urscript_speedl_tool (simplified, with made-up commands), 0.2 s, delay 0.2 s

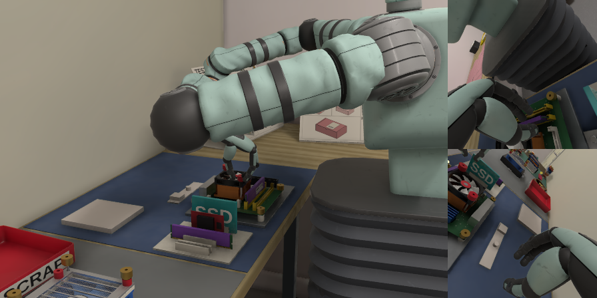R -59 319 1272, 0 100 -1, -60 0 -80, 28, tips 13 19 104, 20 60 106, 5 60 105. L 31 345 999, -6 98 18, -99 -4 -10, 13, tips 12 -27 104, 20 -52 106, 5 -52 105. Base. Camera 449, 0 27 96, 100 0 0

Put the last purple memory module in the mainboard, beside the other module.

right: speedl(in_tool([0.000, 0.000, 0.000, 0.00, 0.00, 0.00]), a=5)
right: rq_move(165)
right: set_thumb([0.000, 0.000, 0.000])
right: set_index([0.000, 0.000, 0.000])
right: set_middle([0.000, 0.000, 0.000])
left: speedl(in_tool([0.079, 0.092, -0.019, 0.30, -0.14, -1.04]), a=5)
left: rq_move(214)
left: set_thumb([0.000, 0.000, 0.000])
left: set_index([0.000, 0.000, 0.000])
left: set_middle([0.000, 0.000, 0.000])
set_base([0.000, 0.000, 0.00])
